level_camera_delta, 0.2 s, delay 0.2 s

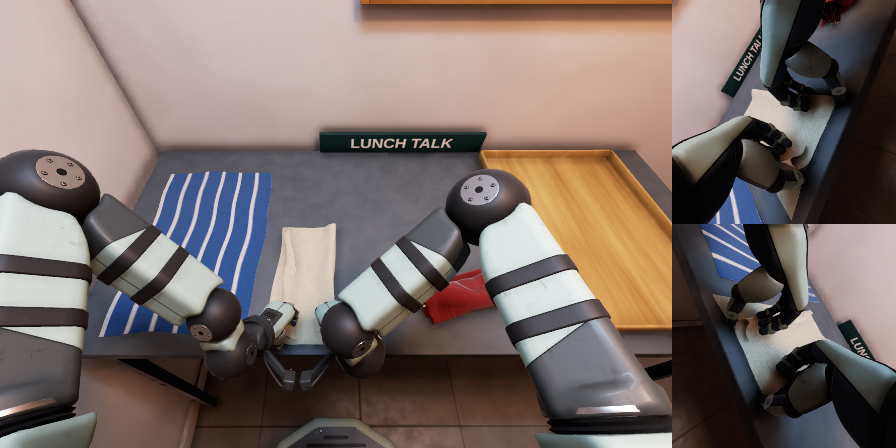R -16 640 215, -2 100 1, -38 -1 93, 35, tips 12 14 105, 18 62 105, 4 60 105, -11 56 103. L -100 640 215, 1 100 1, -36 2 -93, 33, tips 12 -15 105, 17 -61 105, 3 -61 105, -10 -58 102. Base. Head 0 53. Camera 653, 0 79 61, 100 0 0

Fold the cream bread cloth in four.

R502504500499500499477t501508500i499498500m500493500r500490500 L499505499498500501487t501493500i500506500m500505500r500508500 B500500500
